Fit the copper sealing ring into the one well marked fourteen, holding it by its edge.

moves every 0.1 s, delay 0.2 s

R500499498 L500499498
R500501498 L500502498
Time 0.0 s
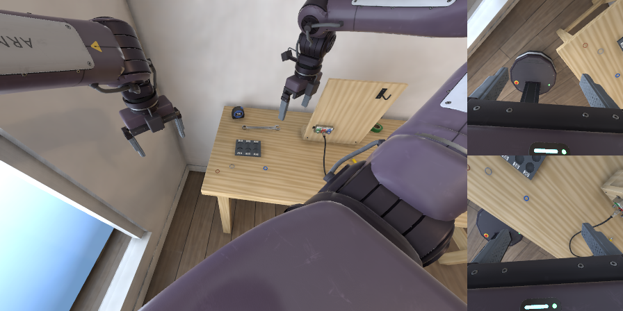C551 R551595375500600500579500561110e590512312 L448593335500600500579500561110e439501255

R500507498e498508502 L500508498e502511503
R500515498e498517502 L500515498e502519502
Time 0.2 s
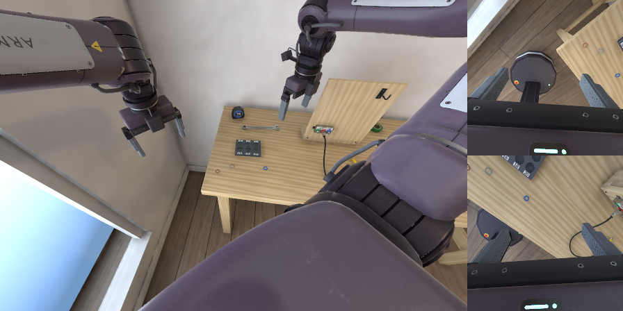C551 R551595375500600500579500561110e590513312 L449594335500600500579500561110e439501256

R500522498e498522502 L500521498e501524503
R500525498e499523503 L499525499e500525504
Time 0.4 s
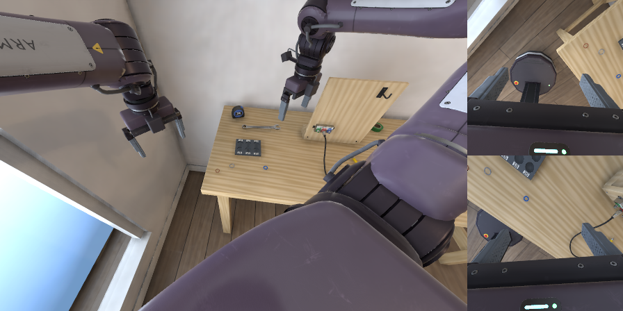C551 R551595375500600500579500561110e590513312 L449594335500600500579500561110e439501256

R500523498e499522503 L499523498e501524503
R500519498e498521502 L500520498e502523502
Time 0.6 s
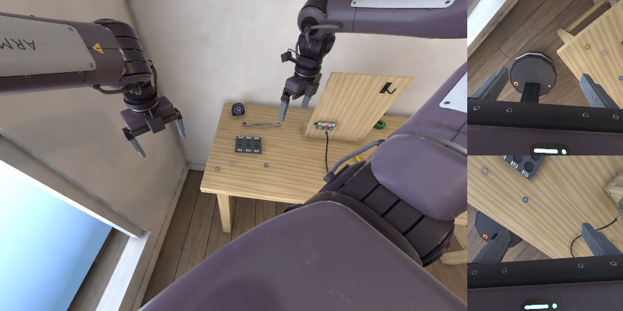C551 R551596375500600500579500561110e590513312 L448595335500600500579500561110e439502256

R500518498e498521502 L500519498e502523502
R500519498e498521502 L500520498e501523503
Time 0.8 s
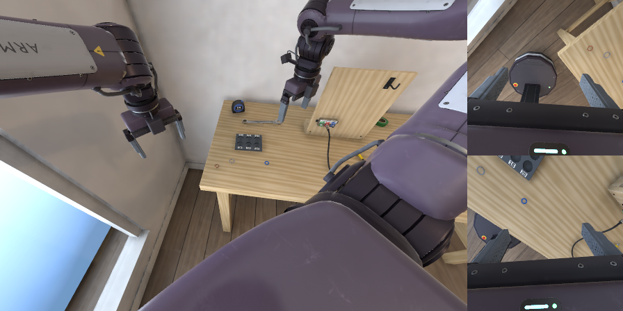C551 R551597375500600500579500561110e590512312 L448595335500600500579500561110e439501256

R500519498e498520502 L500519498e501522502
R500517498e497519502 L500517498e502521502
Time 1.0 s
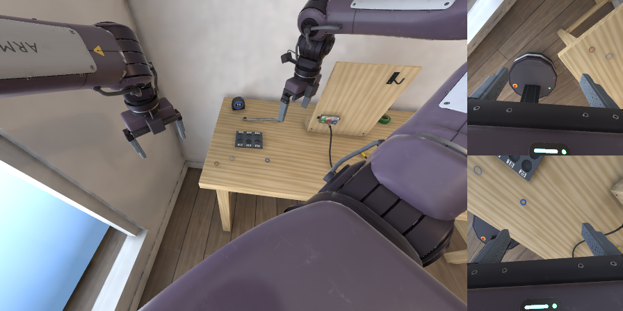C551 R551596375500600500579500561110e590513312 L448595335500600500579500561110e439502256

R500512498e497516501 L500512498e503520500
R500505498 L500505498
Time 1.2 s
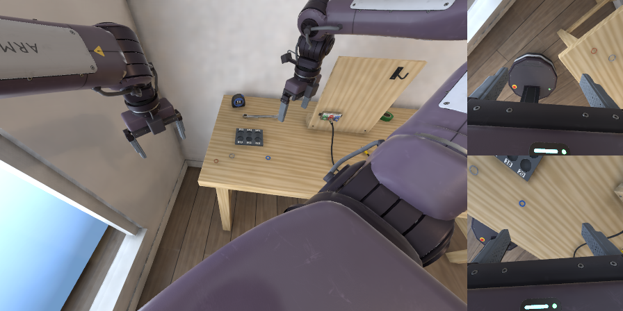C551 R551596375500600500579500561110e590513312 L449595335500600500579500561110e439502256

hold
hold
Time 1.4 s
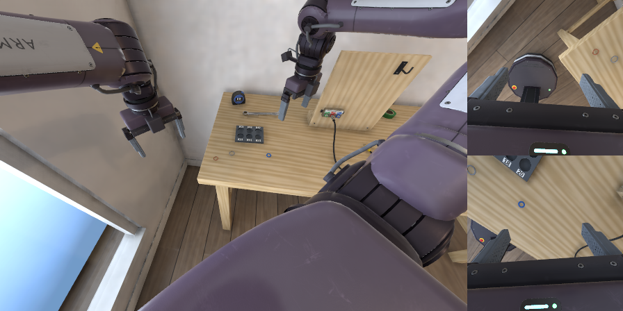C552 R551595375500600500579500561110e590512312 L449593335500600500579500561110e439501256

hold
hold
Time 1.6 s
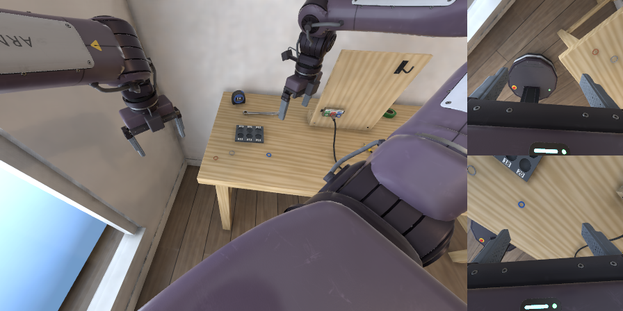C551 R551595375500600500579500561110e590512312 L449593335500600500579500561110e439501256

R492503497500500500489e493496503
R483505495500500500479e488491504
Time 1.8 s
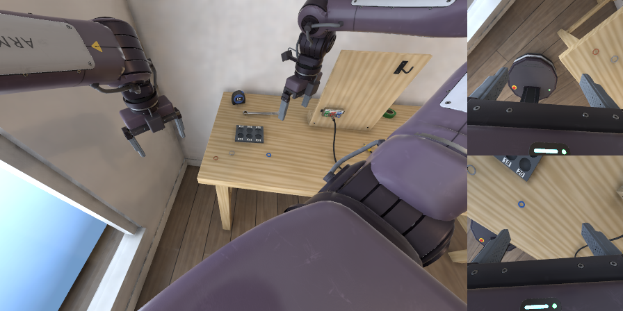C551 R551595375500600500579500561110e590512312 L449593335500600500579500561110e439501256

R474508492e483487506
R466510491501500500468e482490509
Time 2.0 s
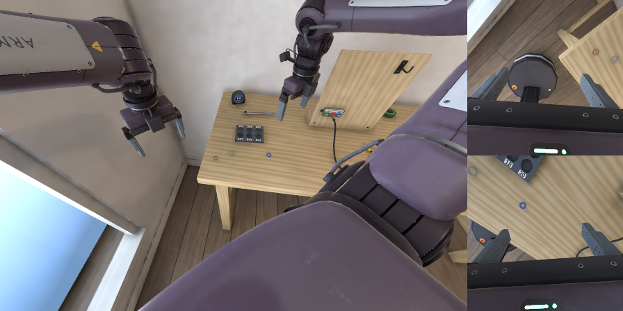C551 R547596374500600499579500561110e587510312 L449593335500600500579500561110e439501256

R461513490e482498515
R458515490500500500479e480502519
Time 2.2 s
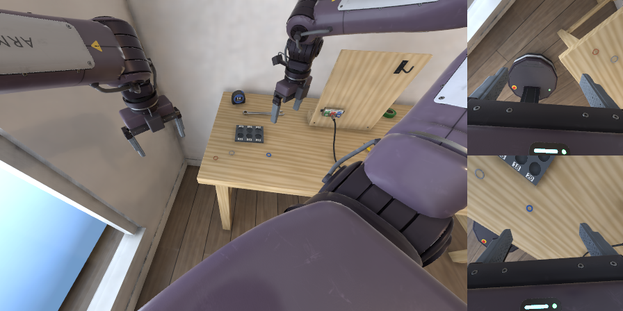C551 R540599372500600500579500561089e584508314 L449593335500600500579500561110e439501256

R457517490e477502520
R457517489500500501490e474502519
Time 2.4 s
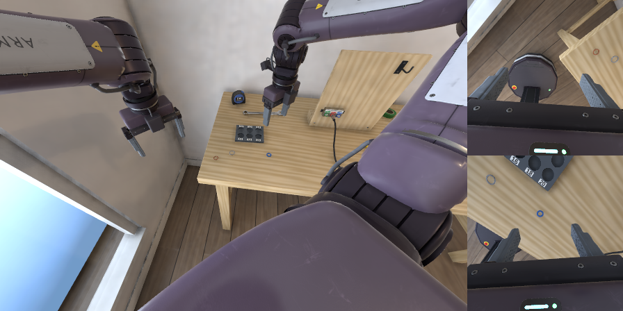C551 R533601371501600500579499561071e582508316 L449593335500600500579500561110e439501256

R457517489
R457517489501500501489
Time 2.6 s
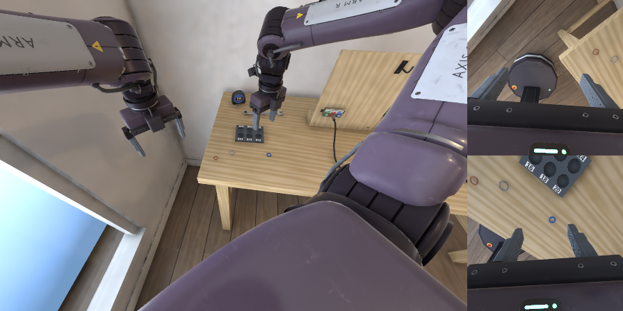C551 R524605369501600500579500561060e577508320 L449593335500600500579500561110e439501256

R457519489
R458520490500500501489e468512521
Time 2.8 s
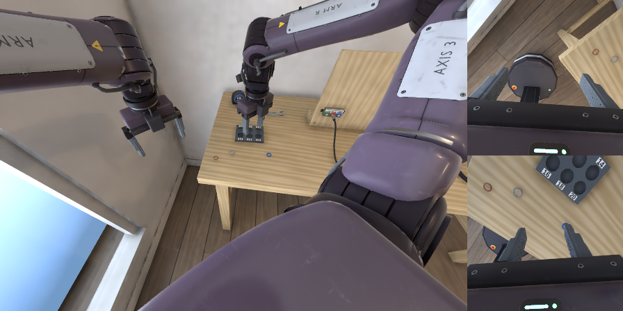C551 R514609367501600500579500561051e571508324 L449593335500600500579500561110e439501256

R459521491e471521523
R461523491e469521520 L500500499
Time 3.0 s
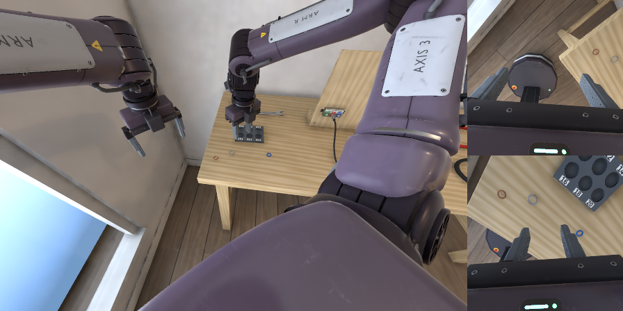C551 R505614364501600500579500561040e564509328 L449593335500600500579500561110e439501256

R464525491e466516515
R468525492e466514512
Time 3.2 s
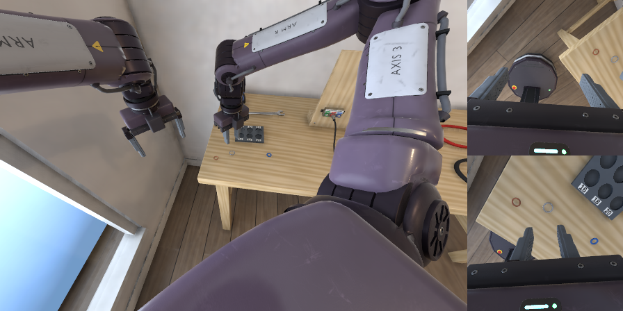C551 R496619363500600500579500561036e558513332 L449593335500600500579500561110e440501256

R475523493e471514509
R483521495
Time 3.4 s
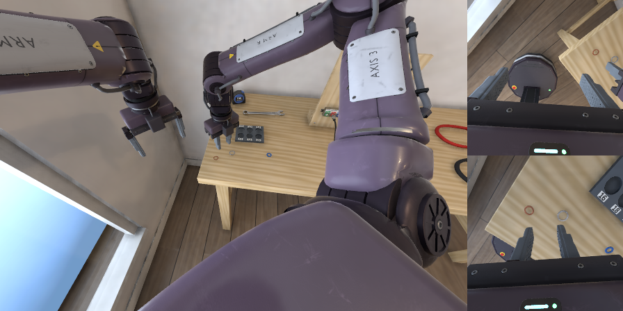C551 R486627361500600500579500561036e547518337 L449593335500600500579500561110e440501256

R491518497
R496513498
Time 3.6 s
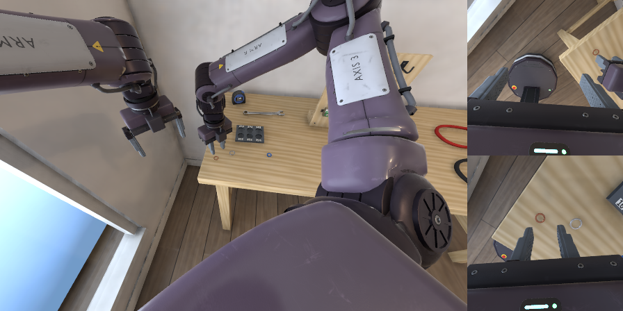C551 R482631360500600500579500561036e542520338 L449593335500600500579500561110e440501256

R499507498
hold
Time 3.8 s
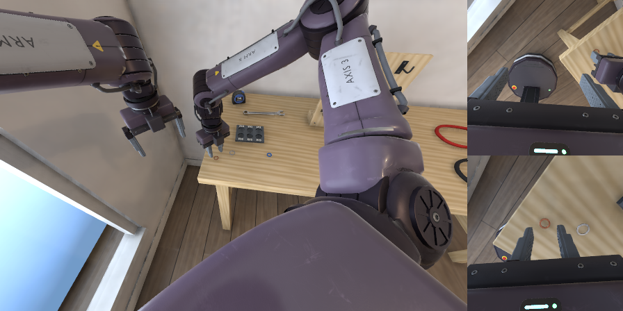C551 R481635359500600500579500561036e541522339 L449593335500600500579500561110e440501256

hold
hold
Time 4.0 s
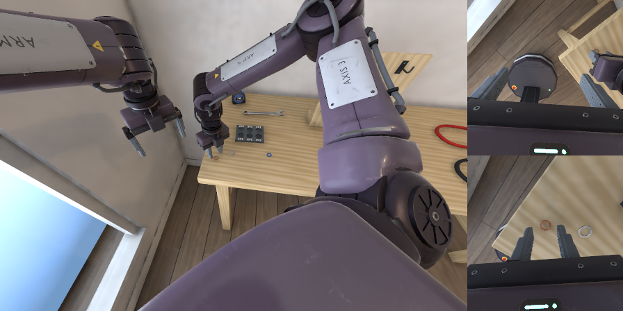C551 R481636359500600500579500561036e540522339 L449593335500600500579500561110e440501256

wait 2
R500498499
R500498498
hold
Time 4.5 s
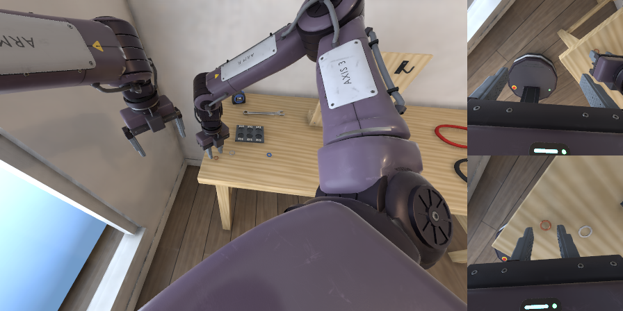C551 R481635359500600500579500561036e540522339 L449593335500600500579500561110e440501256

hold
hold
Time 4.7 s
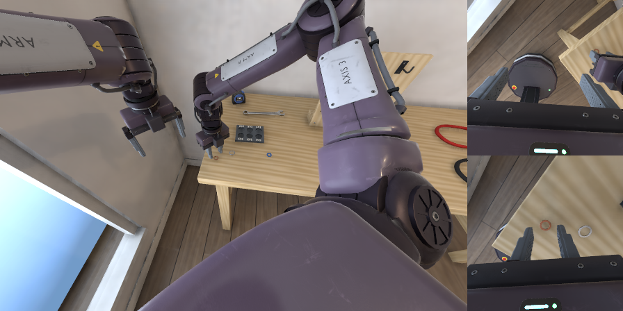C551 R481635359500600500579500561036e540522339 L449593335500600500579500561110e440501256

R500503499
R500508499
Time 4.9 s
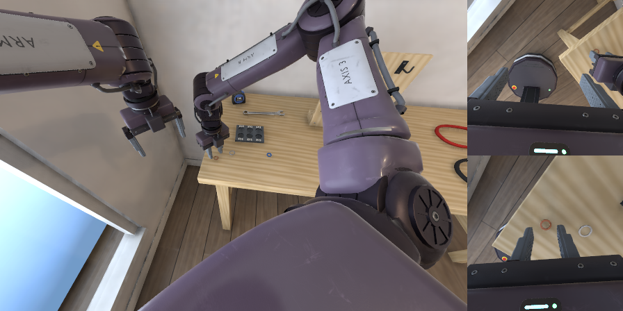C551 R481635359500600500579500561036e540522339 L449593335500600500579500561110e440501256

R500512499
R500512500
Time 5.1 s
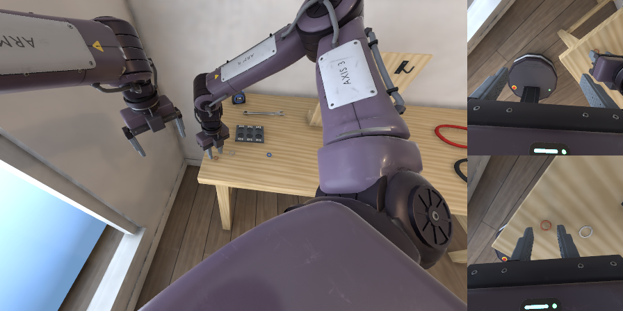C551 R481636359500600500579500561036e540522339 L449593335500600500579500561110e440501256

R500509499
R500504499
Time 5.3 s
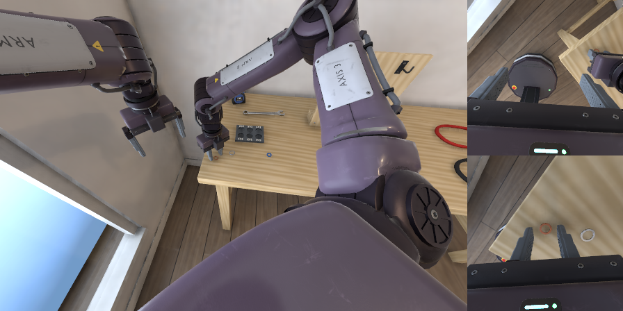C551 R481640359500600500579500561036e539525340 L449593335500600500579500561110e440501256

R501501498
hold
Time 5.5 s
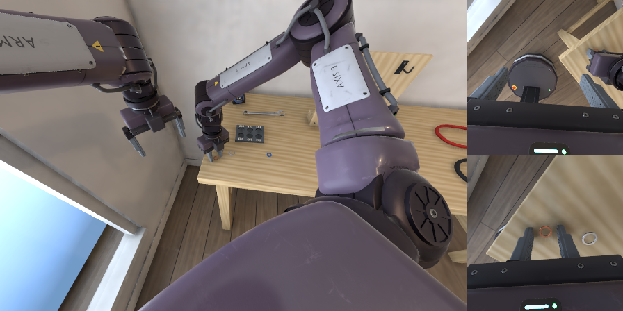C551 R481641359500600500579500561036e538525340 L449593335500600500579500561110e440501256

R501500499500500499482
hold
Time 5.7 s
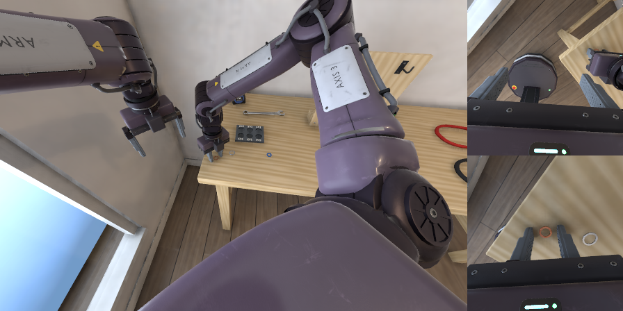C551 R481641359499600500579500561036e539525340 L449593335500600500579500561110e440501256

R500500499
hold
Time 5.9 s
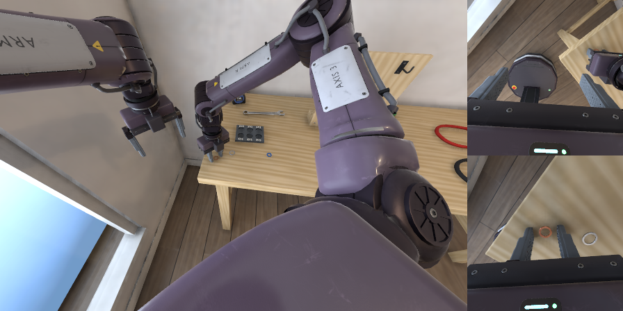C551 R481641360500600500579500561035e538525340 L449593335500600500579500561110e440501256

hold
R500500498500500500497
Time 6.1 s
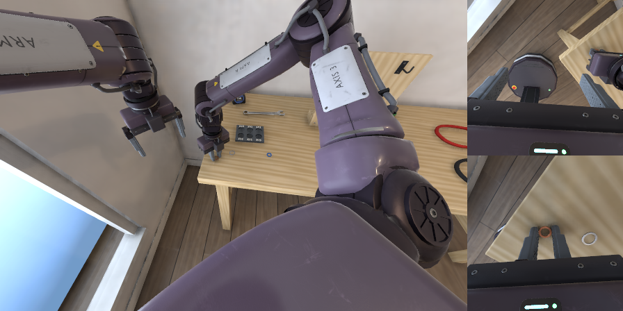C551 R481641360500600500579500561019e538525340 L449593335500600500579500561110e440501256

R500500498500500500496
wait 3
R502494500
R505488502
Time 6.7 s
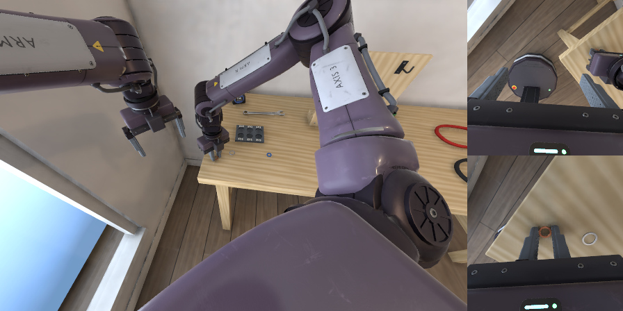C551 R481641360500600500579500561019e538525340 L449593335500600500579500561110e440501256

R511483508
R519481514
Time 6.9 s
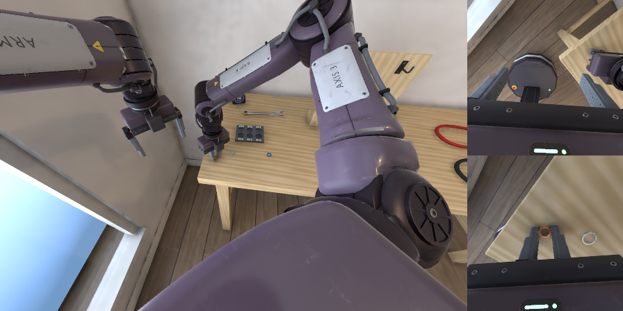C551 R482640360500600500579500561019e540524340 L449593335500600500579500561110e440501256

R527482521
R533486525
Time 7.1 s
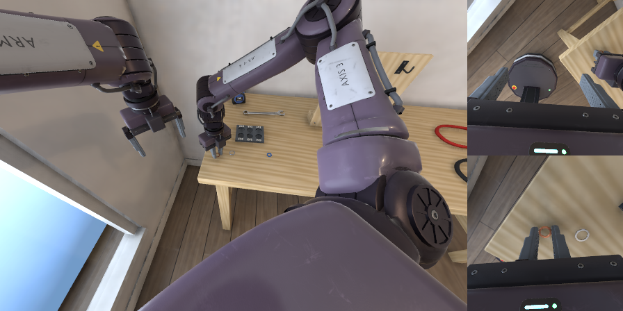C551 R485636362500600500579500561019e544522339 L449593335500600500579500561110e440501256

R536490528
R537493528
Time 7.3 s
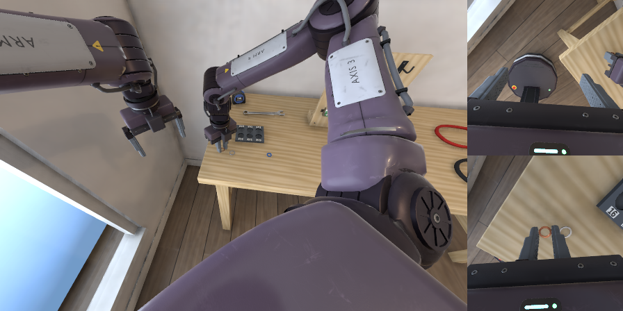C551 R490633366500600500579500561019e547521339 L449593335500600500579500561110e440501256

R537495529
R537497529
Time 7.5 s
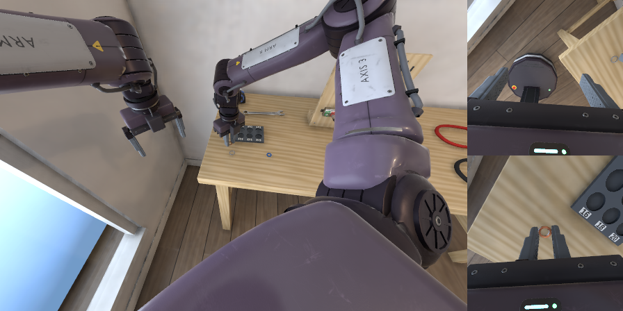C551 R500631374500600500579500561019e554521337 L449593335500600500579500561110e440501256

R537501528
R536504527
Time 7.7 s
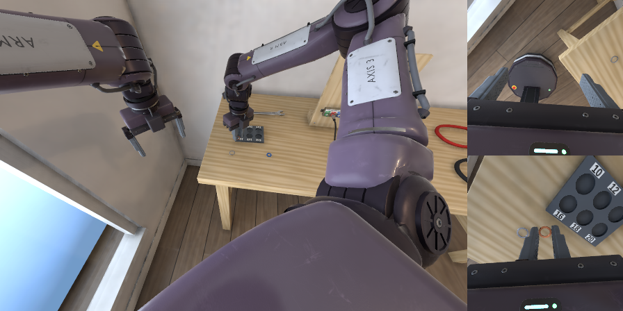C551 R508630381500600500579500561019e557521337 L449593335500600500579500561110e439501256

R532507525
R527509521
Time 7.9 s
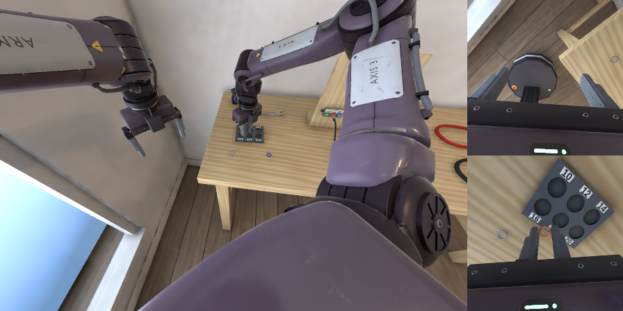C551 R516631388500600499579500561019e559523337 L449593335500600500579500561110e439501256

R520511514
R513511509
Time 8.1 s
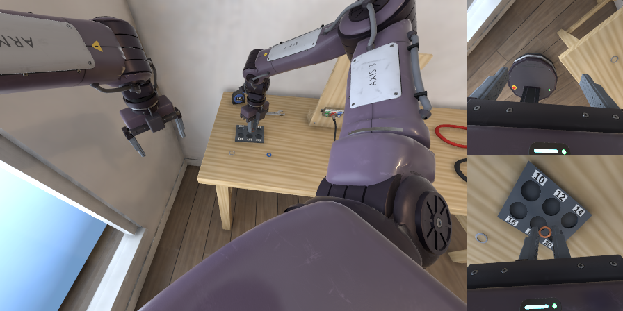C551 R521632392500600499579500561019e559524337 L449593335500600500579500561110e439501255

R507509504
R503507501
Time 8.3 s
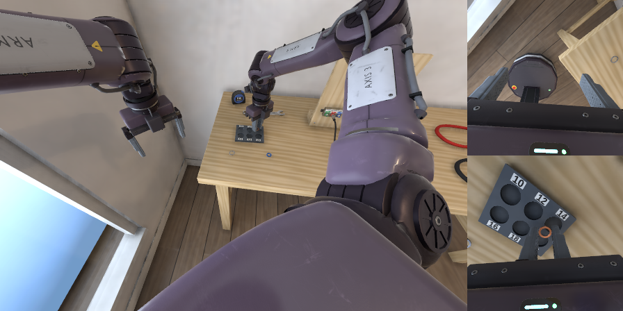C552 R527636396500600499579500561019e559527338 L449593335500600500579500561110e439501255

hold
hold
